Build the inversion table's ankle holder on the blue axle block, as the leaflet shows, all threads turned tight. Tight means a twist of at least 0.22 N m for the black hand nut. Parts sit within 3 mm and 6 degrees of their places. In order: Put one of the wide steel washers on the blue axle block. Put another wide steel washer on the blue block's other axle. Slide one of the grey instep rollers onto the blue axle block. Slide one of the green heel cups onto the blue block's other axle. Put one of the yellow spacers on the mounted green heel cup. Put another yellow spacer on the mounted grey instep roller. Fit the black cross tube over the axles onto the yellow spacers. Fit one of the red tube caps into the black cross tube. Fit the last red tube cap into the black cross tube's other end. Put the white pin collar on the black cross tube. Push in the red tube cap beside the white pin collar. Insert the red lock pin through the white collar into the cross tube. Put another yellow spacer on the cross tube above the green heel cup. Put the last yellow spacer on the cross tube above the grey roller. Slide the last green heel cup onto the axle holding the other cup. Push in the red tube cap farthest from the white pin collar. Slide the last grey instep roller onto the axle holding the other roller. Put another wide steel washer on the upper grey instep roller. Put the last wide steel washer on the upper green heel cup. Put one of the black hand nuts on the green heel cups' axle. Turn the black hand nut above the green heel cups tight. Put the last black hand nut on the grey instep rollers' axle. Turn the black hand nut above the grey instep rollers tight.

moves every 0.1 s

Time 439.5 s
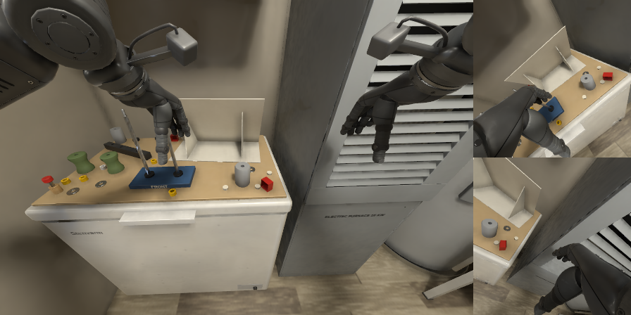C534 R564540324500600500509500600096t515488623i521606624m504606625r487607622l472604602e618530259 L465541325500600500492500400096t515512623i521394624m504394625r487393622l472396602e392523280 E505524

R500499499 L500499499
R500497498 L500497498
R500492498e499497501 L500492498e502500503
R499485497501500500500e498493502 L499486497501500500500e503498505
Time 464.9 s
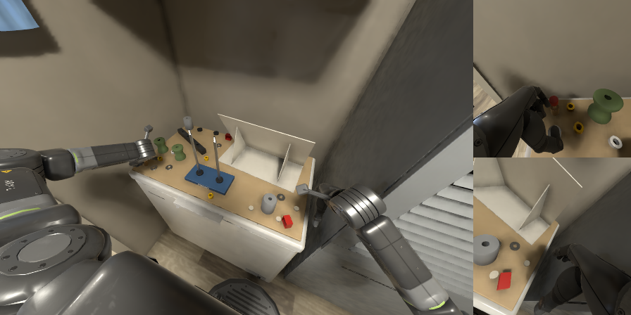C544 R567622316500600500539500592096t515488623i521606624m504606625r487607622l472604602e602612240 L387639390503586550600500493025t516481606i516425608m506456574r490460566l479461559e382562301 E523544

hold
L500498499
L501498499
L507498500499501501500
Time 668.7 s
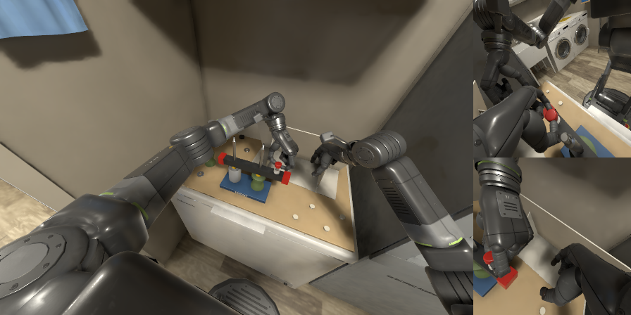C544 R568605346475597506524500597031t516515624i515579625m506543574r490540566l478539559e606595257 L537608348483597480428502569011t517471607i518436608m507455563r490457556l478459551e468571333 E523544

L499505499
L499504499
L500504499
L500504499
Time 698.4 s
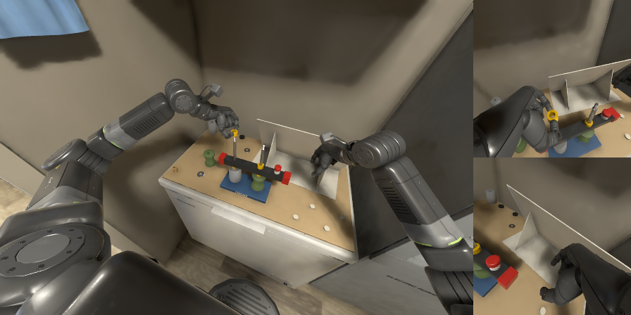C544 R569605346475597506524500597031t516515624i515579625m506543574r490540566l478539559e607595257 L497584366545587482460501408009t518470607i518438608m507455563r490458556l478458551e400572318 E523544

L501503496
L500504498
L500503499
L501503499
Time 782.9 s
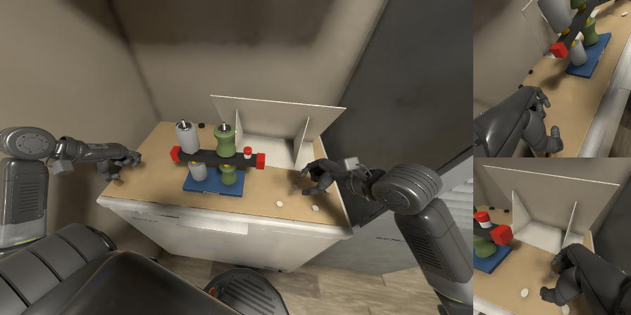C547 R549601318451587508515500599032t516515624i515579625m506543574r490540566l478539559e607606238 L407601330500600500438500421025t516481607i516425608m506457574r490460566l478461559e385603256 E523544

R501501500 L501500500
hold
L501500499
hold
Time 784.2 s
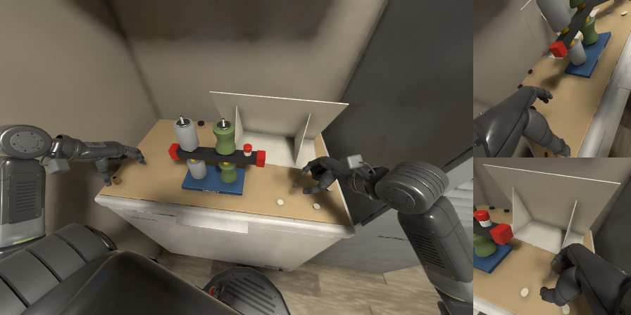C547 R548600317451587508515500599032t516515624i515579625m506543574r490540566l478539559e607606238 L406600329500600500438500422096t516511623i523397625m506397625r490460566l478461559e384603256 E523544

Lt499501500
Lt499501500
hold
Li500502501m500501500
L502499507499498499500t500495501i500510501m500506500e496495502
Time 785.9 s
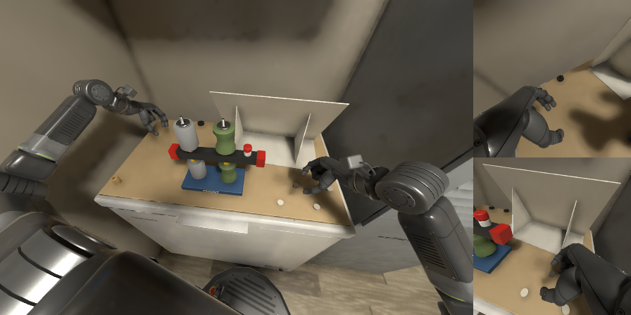C547 R548600317451587508515500599032t516515624i515579625m506543574r490540566l478539559e607606238 L420595379528596491480497402047t515484624i524423626m506423626r490460566l478461559e378570290 E523544

L508493522499494501500i500499500e512495523
L508493523499494501500e519511526
L507495530498492503500e532522536
L505496540497489505500e543519545
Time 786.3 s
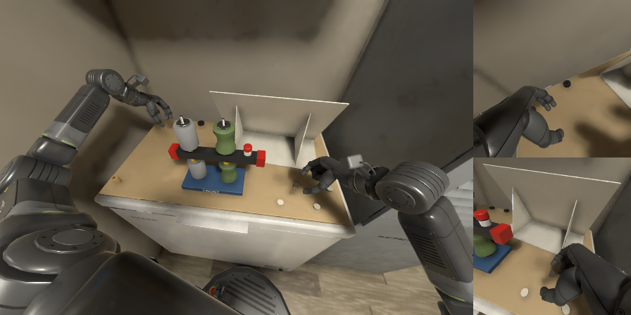C547 R548600317451587508515500599032t516515624i515579625m506543574r490540566l478539559e607606238 L422592391527596491491493401047t515484624i524422626m506423626r490460566l478461559e386572302 E523544

L504500547497487507500
L501508548498485509500
L498518545500484511500
L495526541502483511500
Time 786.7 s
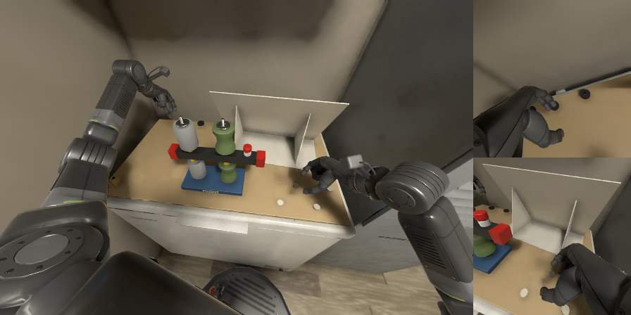C547 R548600317451587508515500599032t516515624i515579625m506543574r490540566l478539559e606606237 L422594409520598491509489401047t515484624i524422626m506423626r490460566l478461559e404573318 E523544

L493531536504484511500
L493533531504486511500
L494530524504489510500
L495523517503492507500
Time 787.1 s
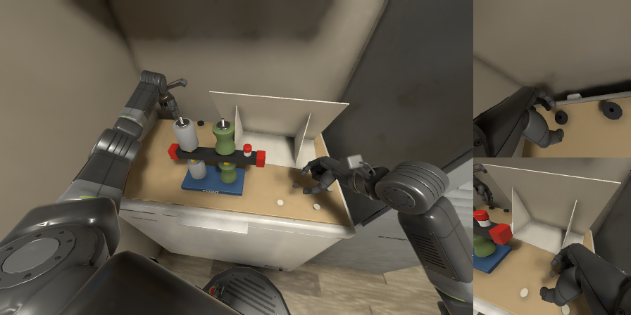C547 R548600317451587508515500599032t516515624i515579625m506543574r490540566l478539559e606606237 L419609425504600498532496405047t515484624i524422626m506423626r490460566l478461559e417573325 E523544

L496514510502494505500
L498506504
hold
hold
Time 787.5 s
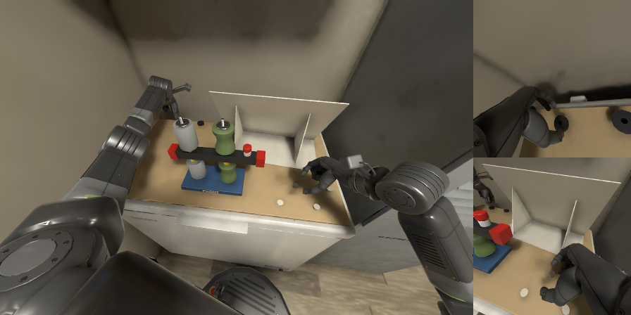C547 R548600317451587508515500599032t516515624i515579625m506543574r490540566l478539559e606606237 L418613428500600499537499407047t515484624i524422626m506423626r490460566l478461559e421572327 E523544

hold
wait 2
L500499498
hold
L499498498
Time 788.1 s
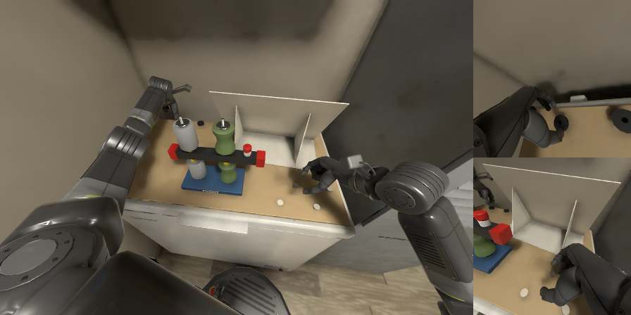C547 R548600317451587508515500599032t516515624i515579625m506543574r490540566l478539559e606606237 L418613428500600499537499407047t515484624i524422626m506423626r490460566l478461559e421573327 E523544

hold
hold
L502505495501500500500
L502512493
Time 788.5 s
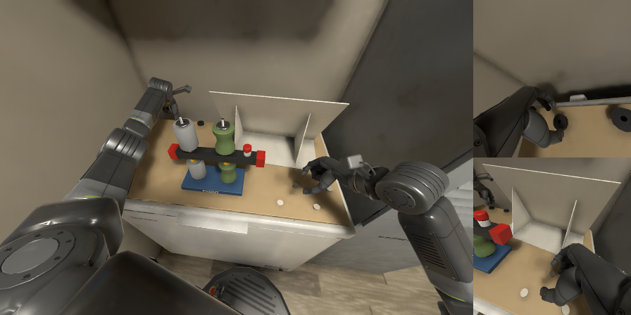C547 R548600317451587508515500599032t516515624i515579625m506543574r490540566l478539559e606606237 L418614427500600500537500407047t515484624i524422626m506423626r490460566l478461559e420574326 E523544

L501515494
L501513497
L502507499
L501502499
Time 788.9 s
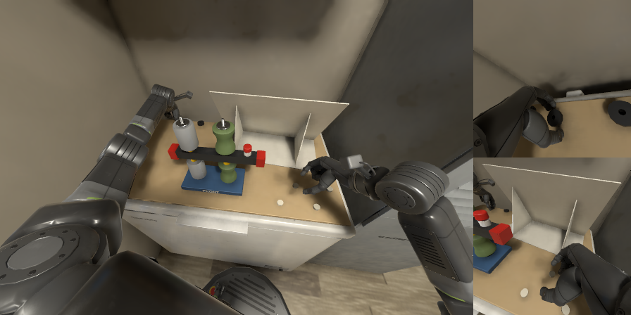C547 R548600317451587508515500599032t516515624i515579625m506543574r490540566l478539559e607606237 L418620426500600500537500407047t515484624i524422626m506423626r490460566l478461559e419577325 E523544

hold
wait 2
Lt500497500i500503500m500503500
Lt500492500i500509500m500509500
Lt500495500i500506500m500505500
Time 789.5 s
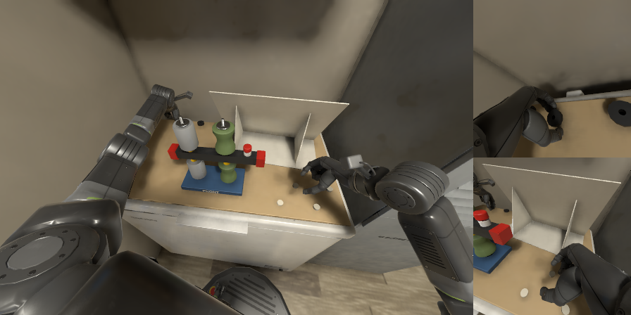C547 R548600317451587508515500599032t516515624i515579625m506543574r490540566l478539559e606606237 L418620426500600500537500407037t515479624i524428626m506428626r490460566l478461559e419577325 E523544

Lt500494499m500503499r500500499
Lt500499500i500502500m500502500r499500500
Lt500497500i500506500m500505500r500500501
Lt500497500r500500501
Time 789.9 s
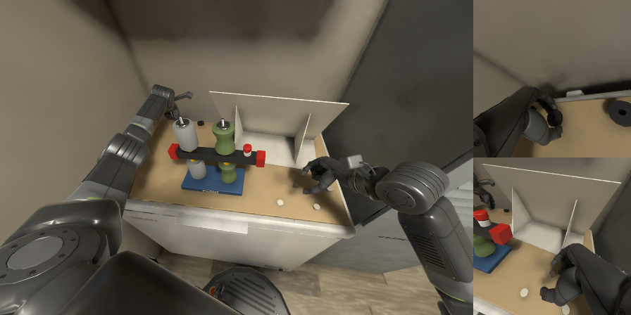C547 R548600317451587508515500599032t516515624i515579625m506543574r490540566l478539559e606606237 L418620426500600500537500407031t515477624i524432626m506431626r490460566l478461559e419577325 E523544

Li500501499m500501499
Lt501489498i499502499m500502499r500500497l501500498
Lt501483496i499506498m500505498
Lt501483495i499508498m500507497r500500497l501500497
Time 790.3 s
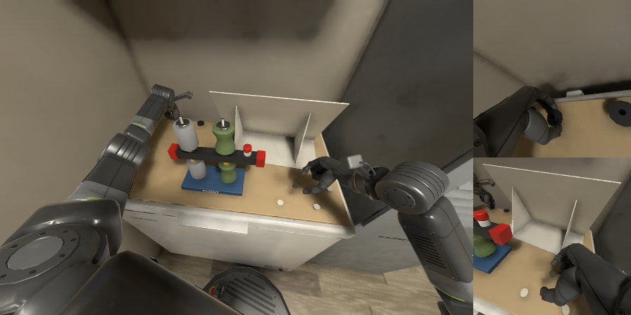C547 R548600317451587508515500599032t516515624i515579625m506543574r490540566l478539559e606606237 L418620426500600500537500407029t516475624i524431625m506431625r490460564l479461558e419577325 E523544

Lt501484496i499510498m500509497r500500497
Lm500510497r500500497l501500498
Lr500500497l500500498
Lt501484496m500509497r500500497l500500498
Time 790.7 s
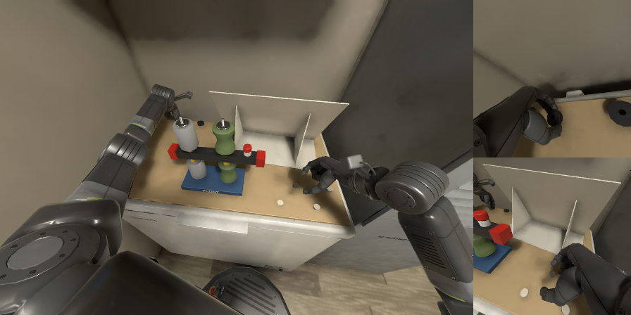C547 R548600317451587508515500599032t516515624i515579625m506543574r490540566l478539559e606606237 L418620426500600500537500407028t515475624i524432625m506432625r490460561l479461555e419577325 E523544

L500497498
L501491498i499508498r500499497l500499498
L502484497500501500500
L506475490501504500500
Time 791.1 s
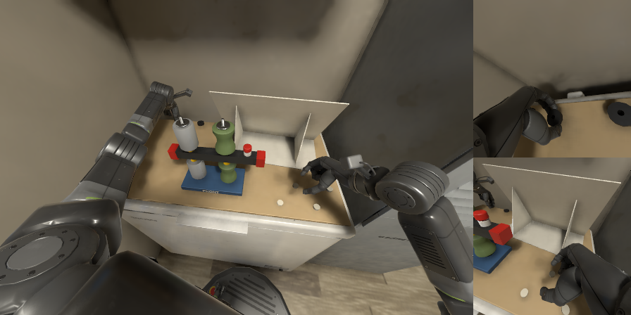C547 R548600317451587508515500599032t516515624i515579625m506543574r490540566l478539559e606606237 L419616426500600500536500407028t515475624i524432625m506431625r490459558l479460553e419577325 E523544

L510469481500507500500r500499499l500499498
L516466471500511500500
L521465464500514500500e469499482
L523465459500516500500r499499499l500499500
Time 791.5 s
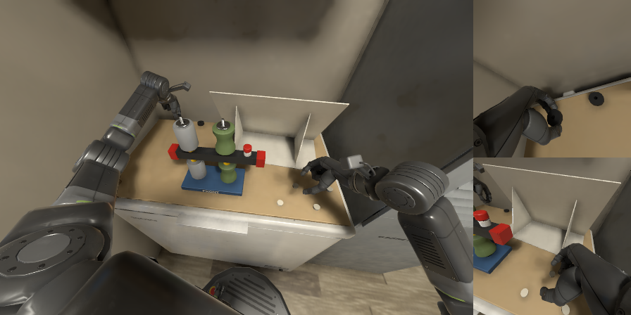C547 R548600317451587508515500599032t516515624i515579625m506543574r490540566l478539559e607606237 L426603414500600501520501402028t515475624i524432625m506432625r490459557l478459551e408578319 E523544

L524465458499516499500
L524466459499516499500
L524465460499516500500
L524465460499515500500
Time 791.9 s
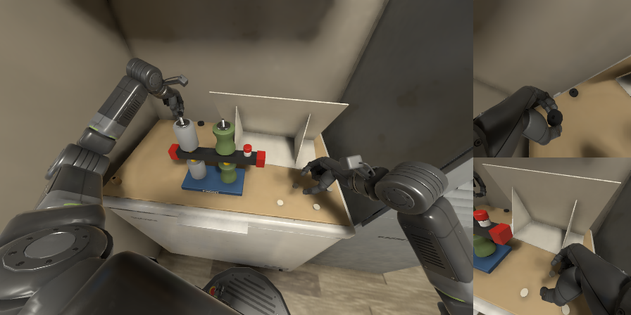C547 R548600317451587508515500599032t516515624i515579625m506543574r490540566l478539559e607606238 L435589398500600501498501400028t515475624i524432625m506432625r490458556l478458551e398575313 E523544

L523465460499515500500
L524464459499516499500
L524464460499516499500
L523465460499516500500
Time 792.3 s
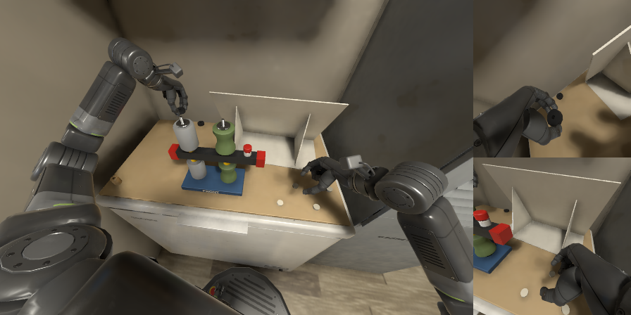C547 R548600317451587508515500599032t516515624i515579625m506543574r490540566l478539559e607606238 L445575381500600501476501403028t515475624i524432625m506432625r490458556l478458551e394571311 E523544

L523465460499516500500
L524465460499516499500
L524465460500516499500e502485506
L525464460500516500500e498476504
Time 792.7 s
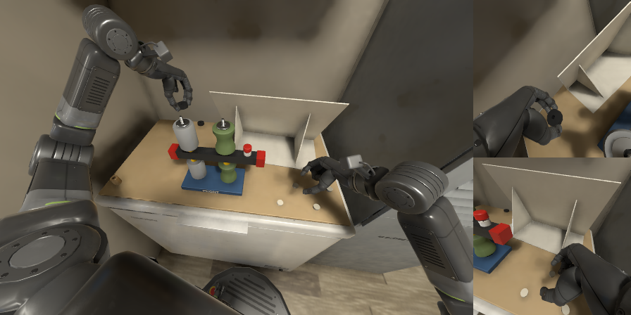C547 R548600317451587508515500599032t516515624i515579625m506543574r490540566l478539559e606606238 L455560365500600501454501411028t515475624i524432625m506432625r490458556l478458551e395566313 E523544

L526467461499516500500t502483496r500499499e502475506
L531470461499517500500e507476509
L537477463499518499500e511479511
L543484465499518499500e518484515
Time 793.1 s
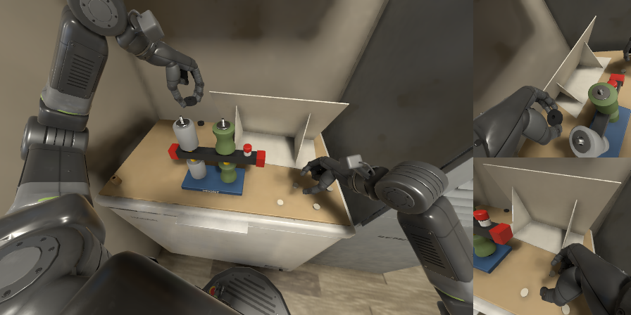C547 R548600317451587508515500599032t516515624i515579625m506543574r490540566l478539559e606606238 L468550349500600500434500425028t516475624i524432625m506432625r490457556l478458551e397556316 E523544

L547490468500518499500e523487517
L547495472500517500500e524490517
L543498476499516500500e525492516
L534499481499512500500e523497514
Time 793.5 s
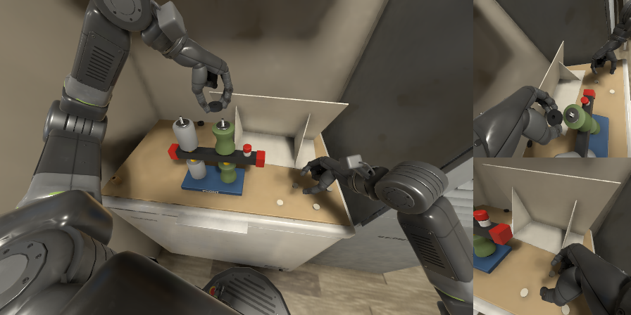C547 R548600317451587508515500599032t516515624i515579625m506543574r490540566l478539559e606606238 L484549340500600500419500441028t516475624i524432625m506432625r490457556l478458551e407552323 E523544

L523499487500508499500
L512499493500504499500
hold
hold
